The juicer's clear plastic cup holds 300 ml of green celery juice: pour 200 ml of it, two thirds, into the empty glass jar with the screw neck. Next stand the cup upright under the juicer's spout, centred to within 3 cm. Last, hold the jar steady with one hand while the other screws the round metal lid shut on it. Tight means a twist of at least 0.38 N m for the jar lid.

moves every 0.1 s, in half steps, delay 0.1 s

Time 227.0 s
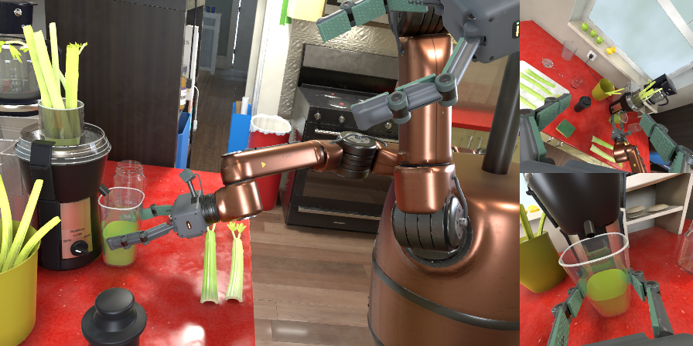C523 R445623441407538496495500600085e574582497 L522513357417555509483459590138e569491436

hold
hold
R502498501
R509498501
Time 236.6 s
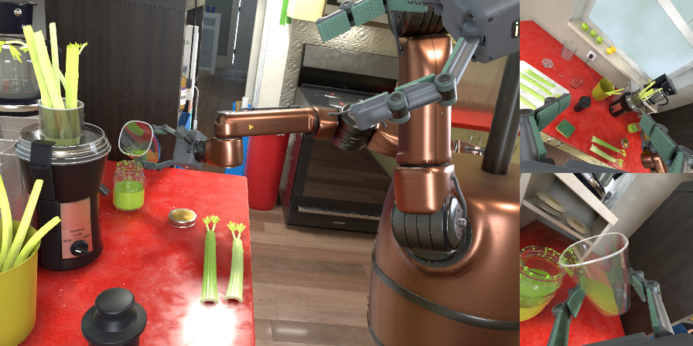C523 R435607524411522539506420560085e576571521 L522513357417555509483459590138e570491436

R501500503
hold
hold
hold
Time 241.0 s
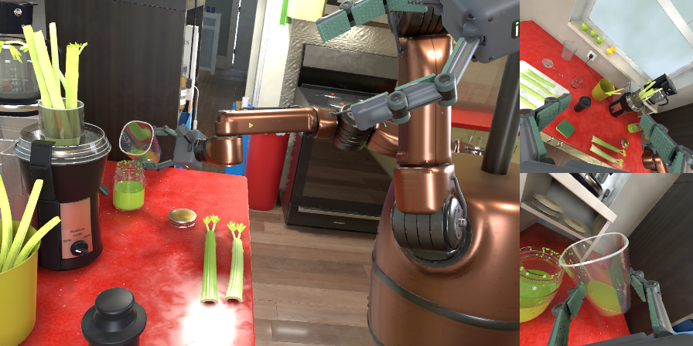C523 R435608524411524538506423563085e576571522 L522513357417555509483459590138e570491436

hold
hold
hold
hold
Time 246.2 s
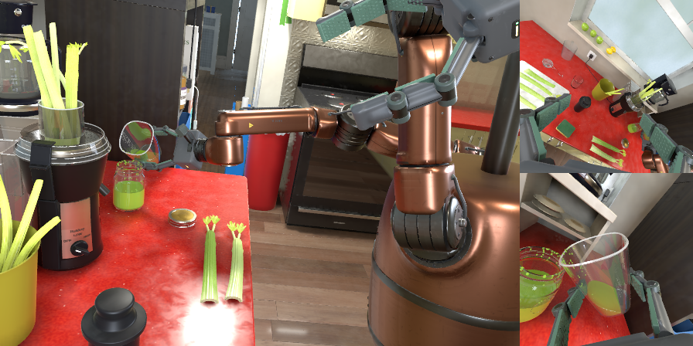C523 R435608524411524538506423563085e576571522 L522513357417555509483459590138e570491436

hold
hold
hold
hold
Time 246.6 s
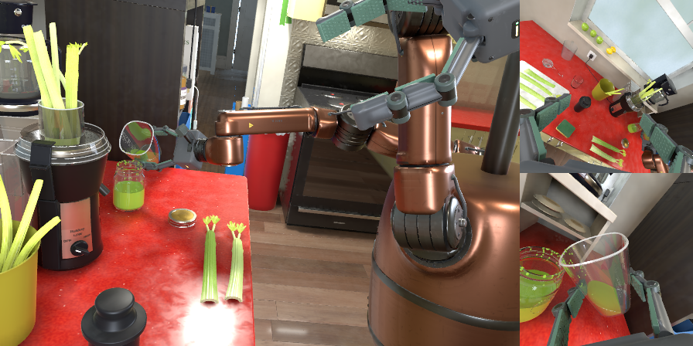C523 R435608524411524538506423563085e576571522 L522513357417555509483459590138e570491436

hold
hold
hold
hold
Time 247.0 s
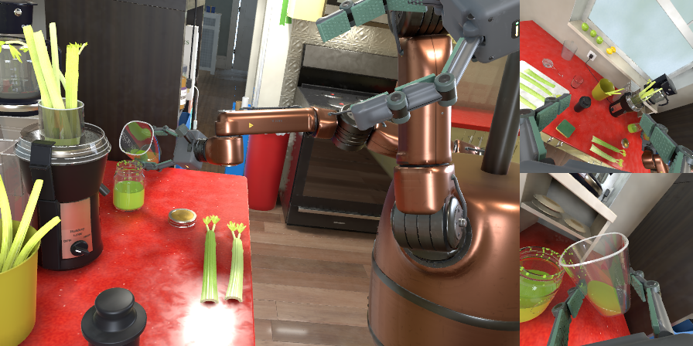C523 R435608524411524538506423563085e576571522 L522513357417555509483459590138e570491436

hold
hold
hold
hold
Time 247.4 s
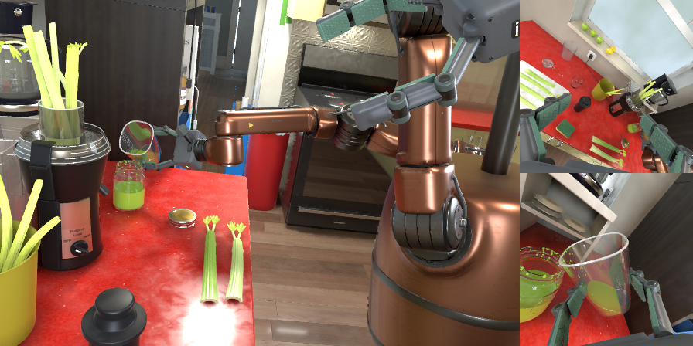C523 R435608524411524538506423563085e576571522 L522513357417555509483459590138e570491436

hold
hold
hold
hold
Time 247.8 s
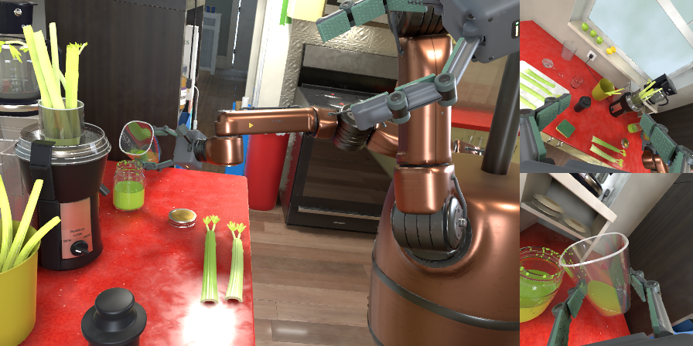C523 R435608524411524538506423563085e576571522 L522513357417555509483459590138e570491436

hold
hold
hold
hold
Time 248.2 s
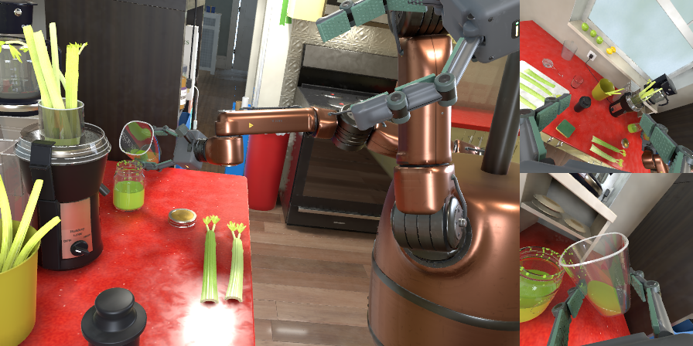C523 R435608524411524538506423563085e576571522 L522513357417555509483459590138e570491436

hold
hold
hold
hold
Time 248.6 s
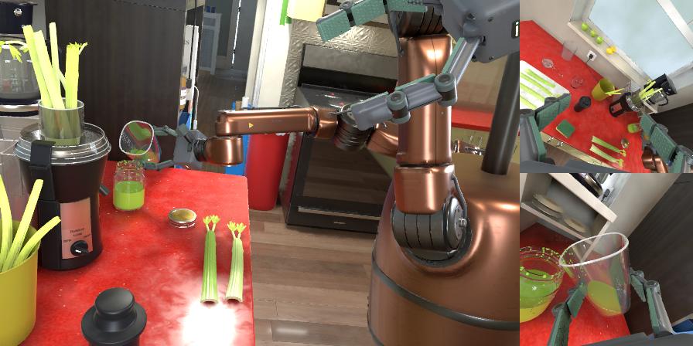C523 R435608524411524538506423563085e576571522 L522513357417555509483459590138e570491436

hold
hold
hold
hold
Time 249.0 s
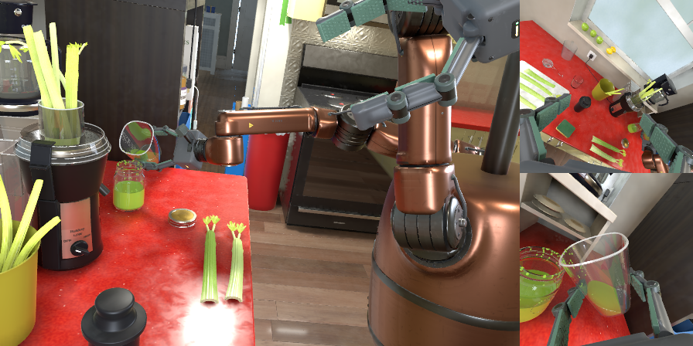C523 R435608524411524538506423563085e576571522 L522513357417555509483459590138e570491436

hold
hold
R506494506494498501500
R512490510490498501500e507480526
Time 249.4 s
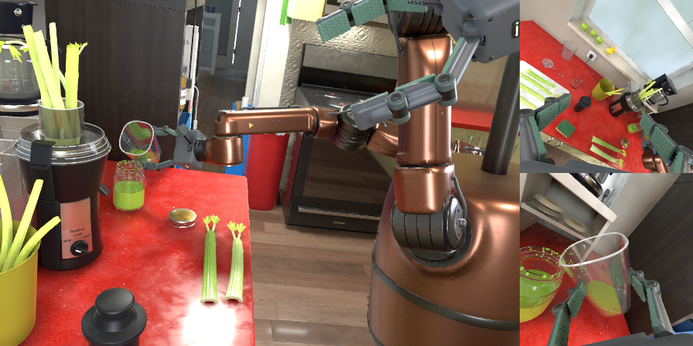C523 R435608524411524538506423563085e576571522 L522513357417555509483459590138e570491436

R525486514480496501500
R540484505471496500500
R559486483464494500500
R572490456461494501500
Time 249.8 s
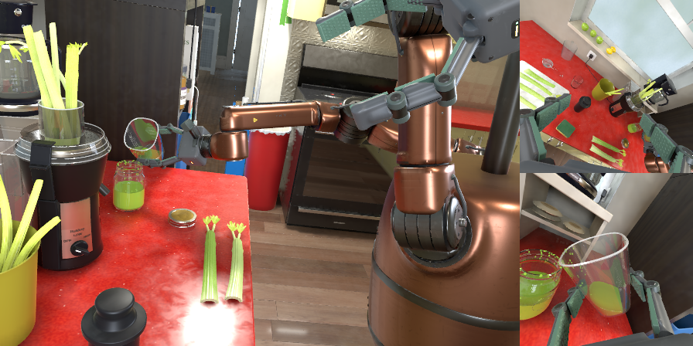C523 R438606526410527534506429570085e579567529 L522513357417555509483459590138e570491436

R578496424462494499500
R577500400462494499500
R567506383465494499500e512482518
R558510375467494500500e501494498
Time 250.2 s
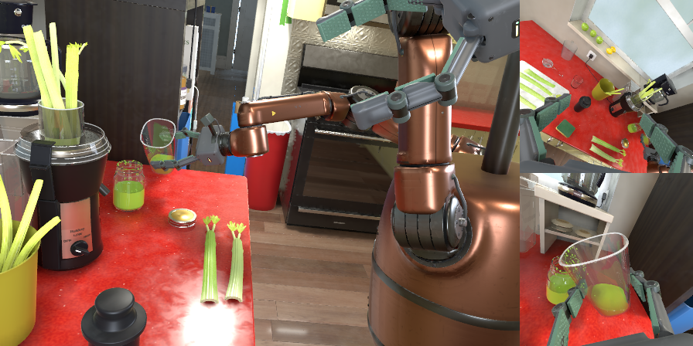C523 R450605516409533525503446584085e584560541 L522513357417555509483460590138e569491436

R545514369468494501500e490506482
R538516365468496501500e484514470
R530520362471496500500e479522460
R523522362471496500500e475524448
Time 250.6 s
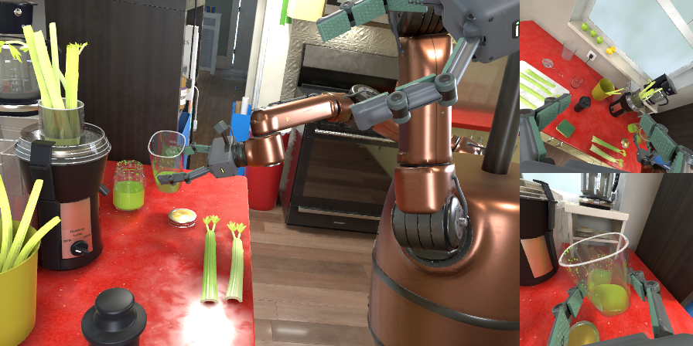C523 R458607494408536515501463593085e584560539 L522513357417555509483460590138e569491437

R516524362473494501500
R508528364473494501500
R501532367473494501500
R496534371473496501500
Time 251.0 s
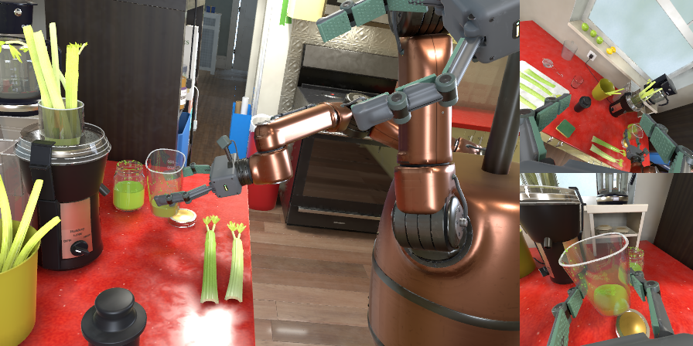C523 R461611471408538507499479598085e579565530 L522513357417555509483459590138e569491437

R492538377476496501500
R487538389478496500500e480548418
R477536411483496501500e488540427
R469528434487496501500e491536434
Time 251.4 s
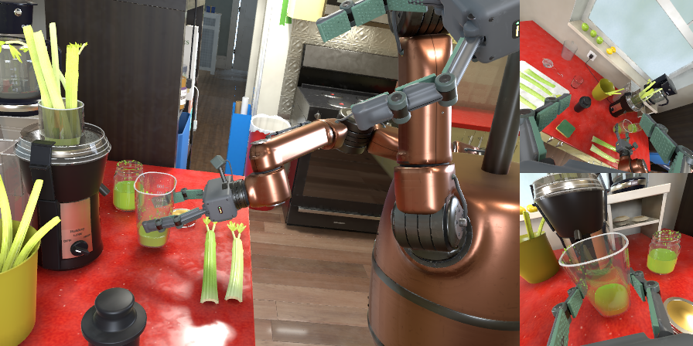C523 R459618450408538499497494600085e575574517 L522513357417555509483460590138e569491437

R459518461492498502500e495528442
R452508478e499522447
R451502492e500518450
R454500497e500514452
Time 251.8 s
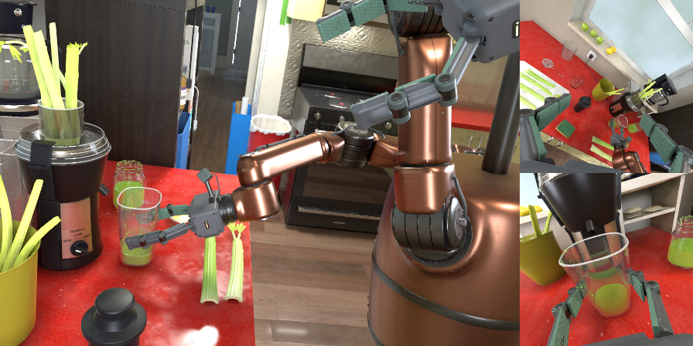C523 R453622441407538496495500600085e574579506 L522513357417555509483460590138e569491437

R464498500
R476498501
R486498503
R494500501499500502523
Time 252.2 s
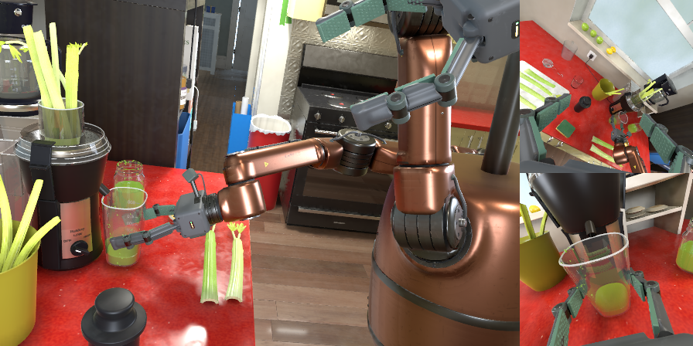C523 R446622441407538496495500600085e574581498 L522513357417555509483460590138e569491436

hold
hold
hold
hold
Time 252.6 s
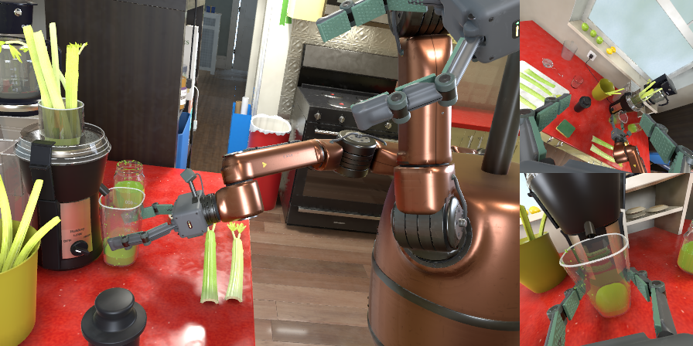C523 R445623441407537496495500600099e574582498 L522513357417555509483459590138e570491436

hold
hold
hold
hold
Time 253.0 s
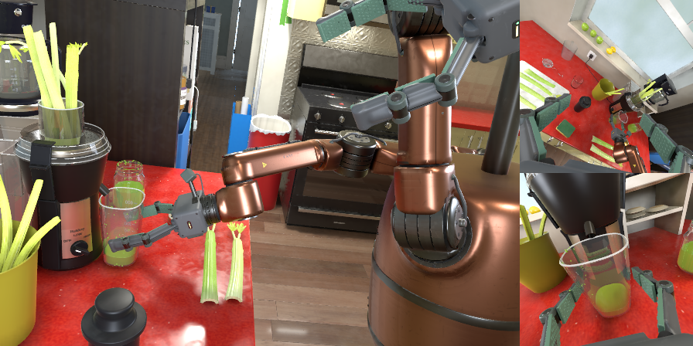C523 R445623441407537496495500600108e574582498 L522513357417555509483459590138e569491436

hold
hold
hold
hold
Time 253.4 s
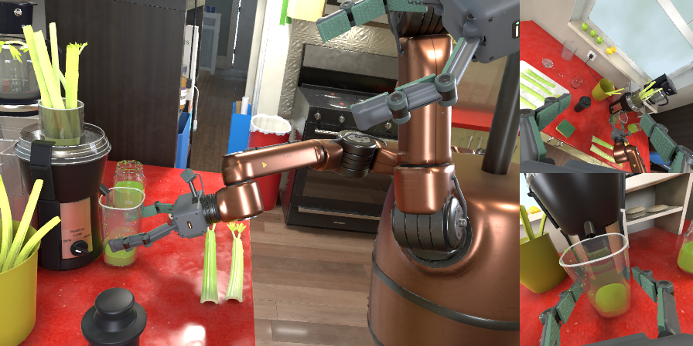C523 R445623441407537496495500600108e574582498 L522513357417555509483459590138e569491436

hold
hold
hold
hold
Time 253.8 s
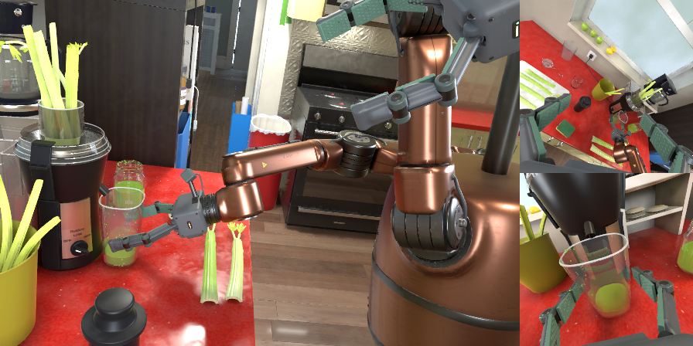C523 R445623441407537496495500600108e574582498 L522513357417555509483459590138e569491436

hold
hold
hold
hold
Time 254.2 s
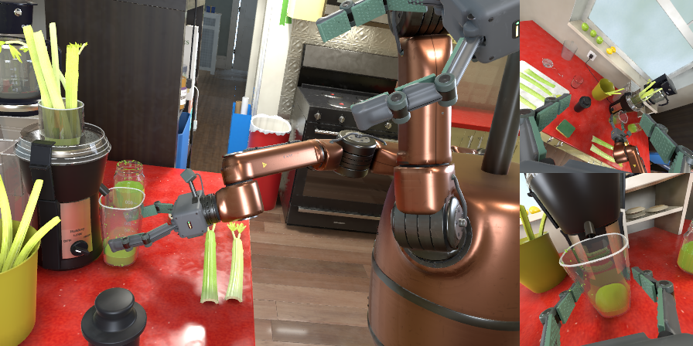C523 R445623441407537496495500600108e574582498 L522513357417555509483459590138e569491436

hold
hold
hold
hold
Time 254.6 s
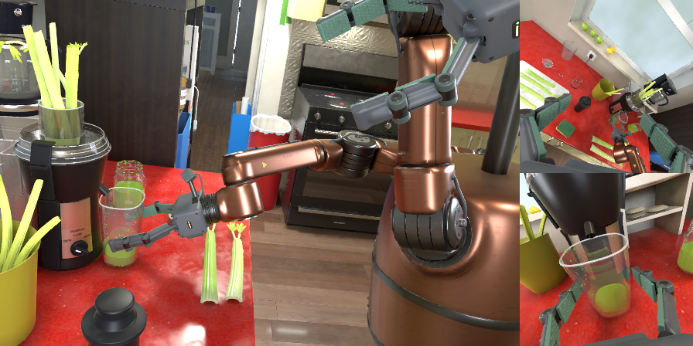C523 R445623441407537496495500600108e574582498 L522513357417555509483459590138e569491436

hold
hold
hold
hold
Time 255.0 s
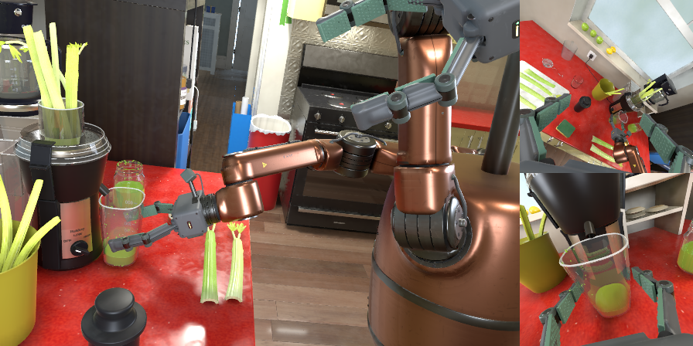C523 R445623441407537496495500600108e574582498 L522513357417555509483459590138e569491436

hold
hold
hold
hold
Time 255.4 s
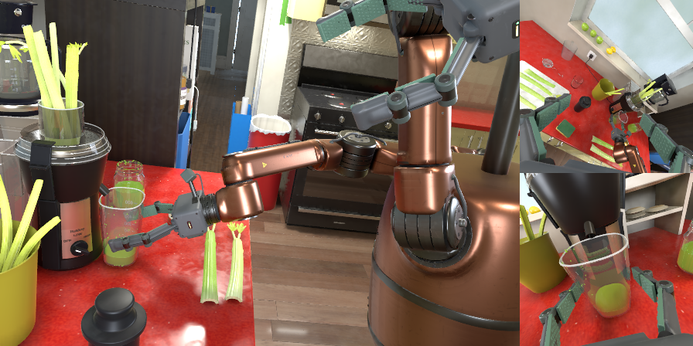C523 R445623441407537496495500600108e574582498 L522513357417555509483459590138e569491436

hold
hold
hold
hold
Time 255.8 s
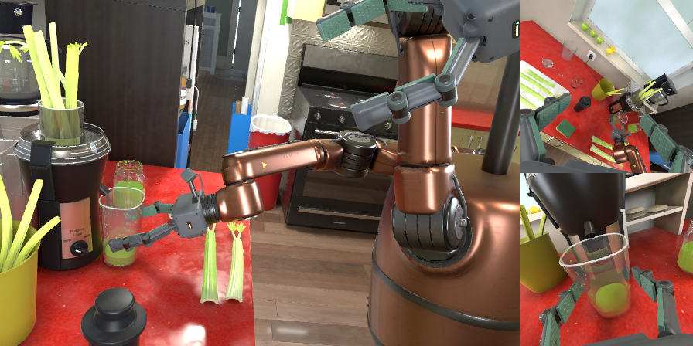C523 R445623441407537496495500600108e574582498 L522513357417555509483459590138e569491436

hold
hold
hold
hold
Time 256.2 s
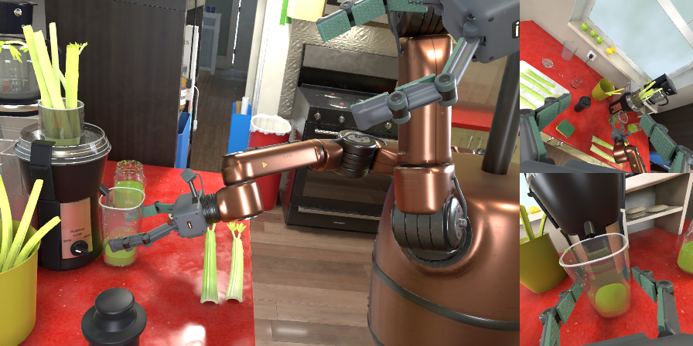C523 R445623441407537496495500600108e574582498 L522513357417555509483459590138e569491436

hold
hold
hold
hold
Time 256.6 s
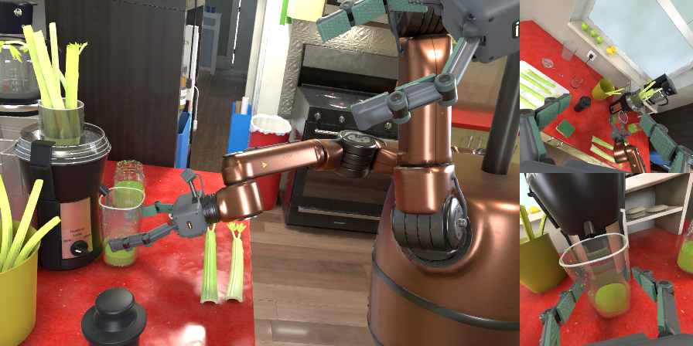C523 R445623441407537496495500600108e574582498 L522513357417555509483459590138e569491436

hold
hold
hold
hold
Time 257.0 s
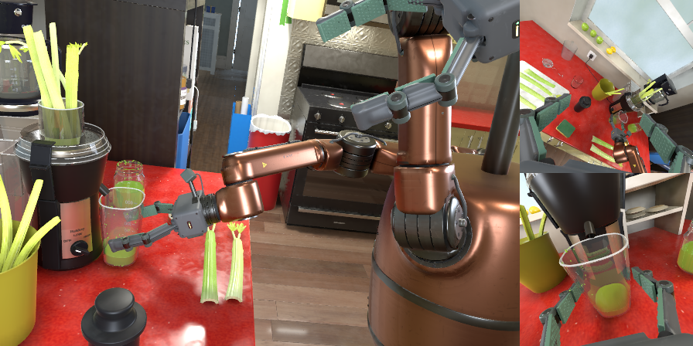C523 R445623441407537496495500600108e574582498 L522513357417555509483459590138e569491436

hold
hold
hold
hold
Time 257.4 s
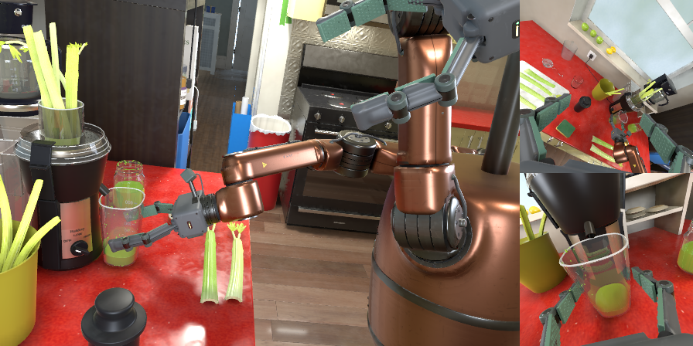C523 R445623441407537496495500600108e574582498 L522513357417555509483459590138e569491436

hold
hold
hold
hold
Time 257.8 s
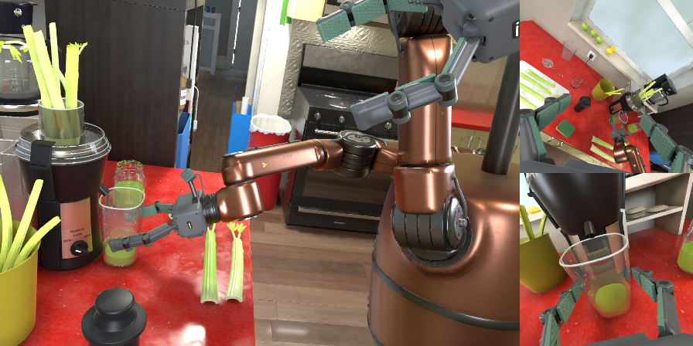C523 R445623441407537496495500600108e574582498 L522513357417555509483459590138e569491436

hold
hold
hold
hold
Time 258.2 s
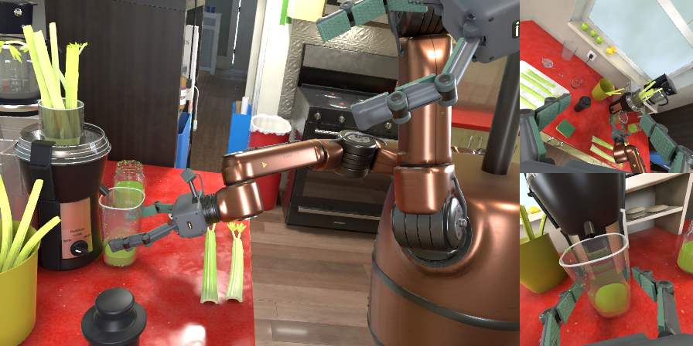C523 R445623441407537496495500600108e574582498 L522513357417555509483459590138e569491436

hold
hold
hold
hold
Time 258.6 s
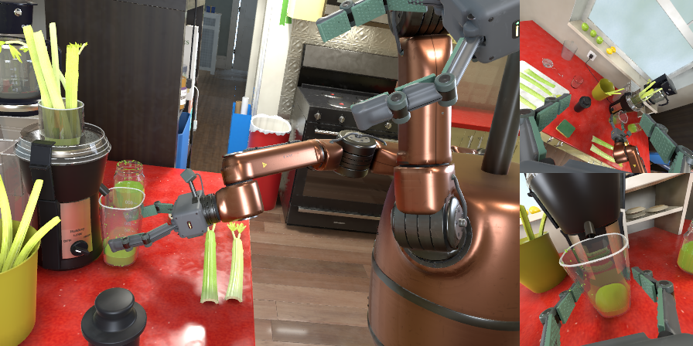C523 R445623441407537496495500600108e574582498 L522513357417555509483459590138e569491436

hold
hold
hold
R512496500 L499506509498502499500
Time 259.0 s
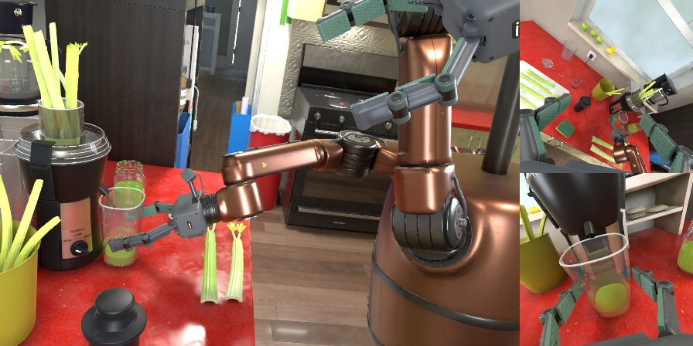C523 R445623441407537496495500600108e574582498 L522513357417555509483459590138e569491436

R523492501 L493516522497506498460
R546484503500498500500 L484534542493512493460
R567480508 L476548563490516489460
R582476518501496498500 L469564580487520487460
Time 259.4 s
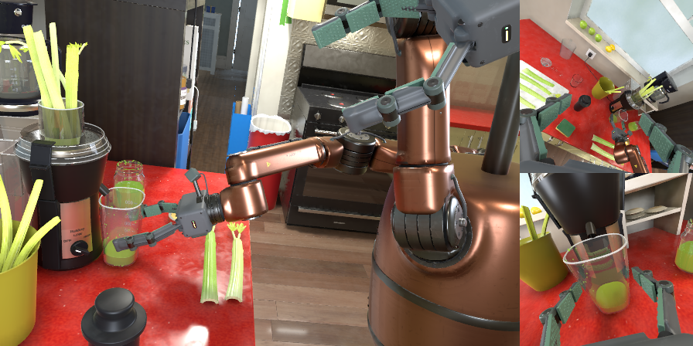C523 R448622441407537495495500600108e574580502 L520515360418556510485461591133e568492439

R586478533501496498504 L463572593487524484467e470534571
R576482559501494498500 L461580599485526483500e472538575
R562488584498492499500 L462580602483528482500
R543496609498490499500 L462582602483528482500
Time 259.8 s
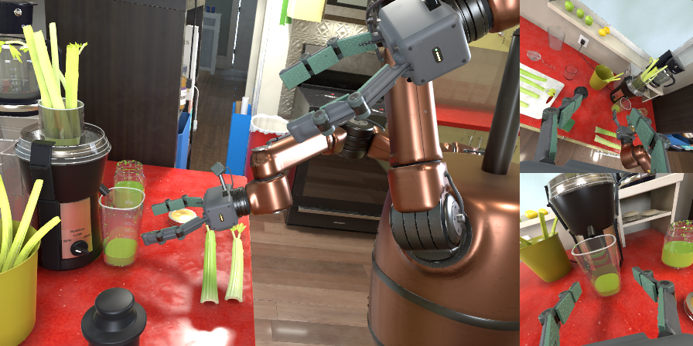C523 R462618445407537493493500600111e575574518 L515527374424563515494469595099e563497450

R527502623499490497500e540490629 L462582602483528482500
R513504630501490498500e545488618 L460582601485528483500e494550575
R502502628501490498500e546486604 L461580599485528483500e514546574
R494502625500490500500e547488593 L463580597485528483500e515548572
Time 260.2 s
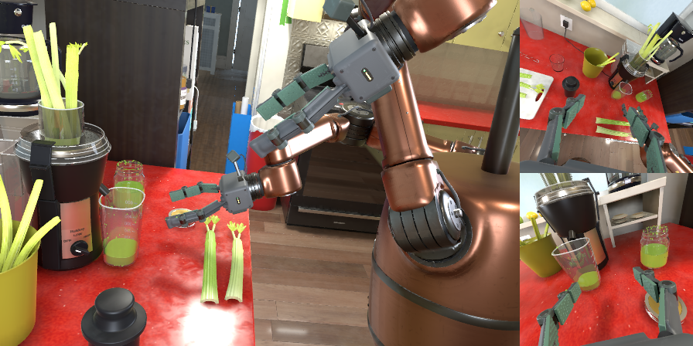C523 R468618464408537488487500599112e581573539 L508541391434572520507479598093e559506463

R487502625500490500500e546486580 L464580599485526483500e502560573
R476504625500490500500 L461582599485526483500e491568573
R466504621501488498500 L460582598485526483500e490574570
R461504611499488497500 L463576593485526483500e492572564
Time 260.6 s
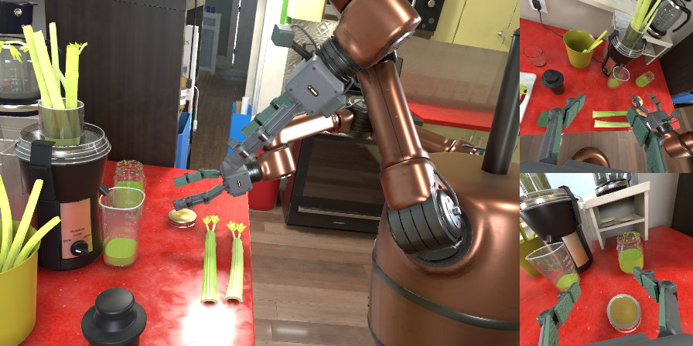C523 R466618485409537483481500598112e589570553 L502554408445580522520487597093e560516476

R459502602498490499500 L466572588485526486500e496570557
R459504585498492499500e494414451 L469562577487522487500e498560547
R461498570e483396413 L474554565490518489500
R463490560501496503500e472400386 L478544552492516490500
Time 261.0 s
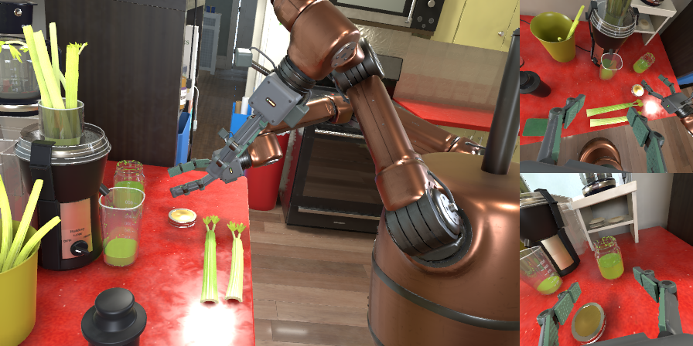C523 R460620503411539477475501597112e591562554 L496567423456587522533493594093e559528486

R469488554 L481542547493514493500
R472494551502498501500 L476548558491516492500
R474498547503498499500 L470562578489520488500
R481502533501498498500 L464572591487524484500
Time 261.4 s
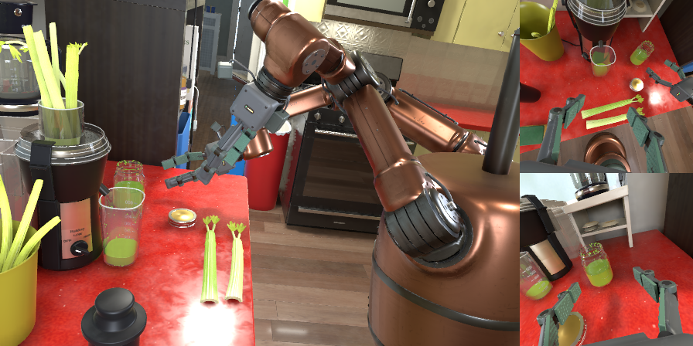C523 R454619512411537474473501596112e587549538 L492575432462590521541496591093e560535491

R489500517e493506488 L461578596485526483500
R497500505500500500500 L461580596485528483500e504572534
L461580599484528485500e507566529
L461580599484528485500e502562523
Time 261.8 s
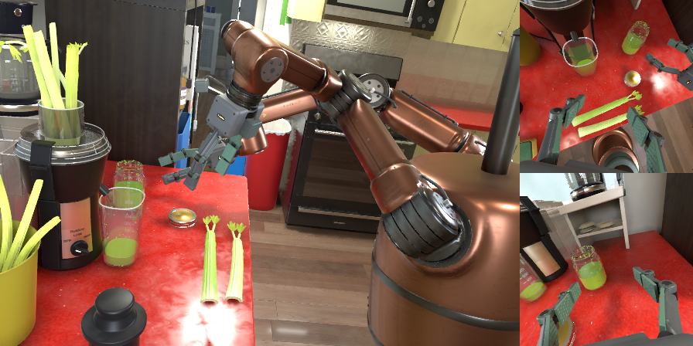C523 R451619516411538473471500596112e585549534 L485587448474595517554499584093e560548498

L460582598485526486500e500558519
L460582598487528484500
L461582599487526484500
L463580597487528484500
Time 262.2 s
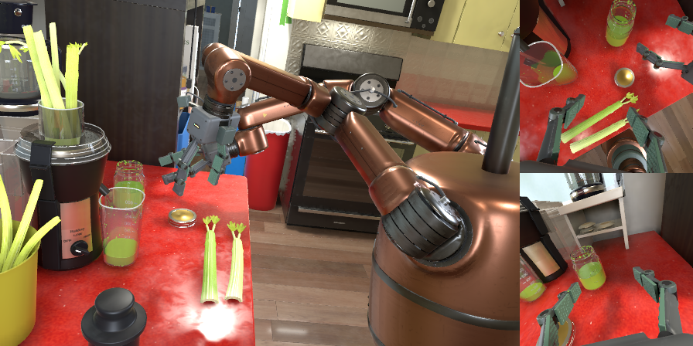C523 R452619517411538474472500596112e585550534 L479601465486598511566501575093e560558501

L462578595485526486500
L466570585487524487500
L470558571490520489500
L480540549493514493500
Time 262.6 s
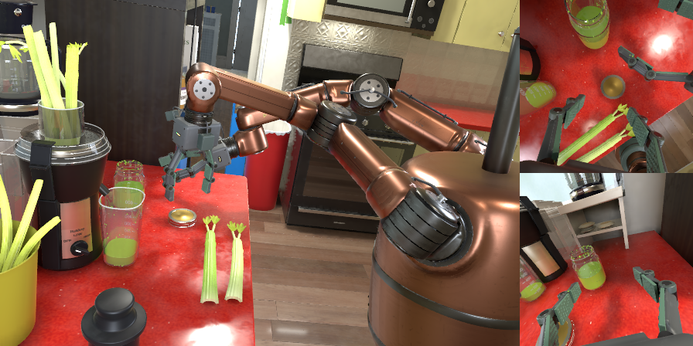C523 R452619517411538474472500596112e585550534 L473615481496600503577501563093e557567502

L489522528
L494508513
R501498498
hold
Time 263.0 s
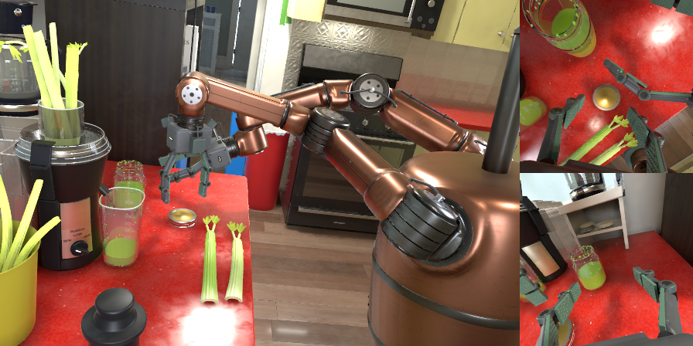C523 R452619517411538474472500596112e585550534 L470620488500600500581500558093e554571502

hold
hold
hold
hold
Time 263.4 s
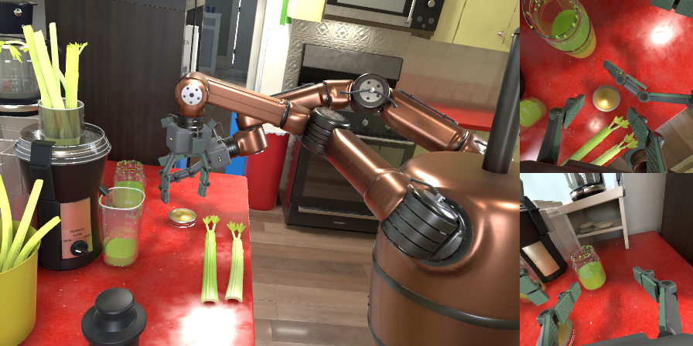C523 R451619516411538474472500596112e585550534 L470620488500600500581500559093e554571502

hold
L503498499
hold
hold
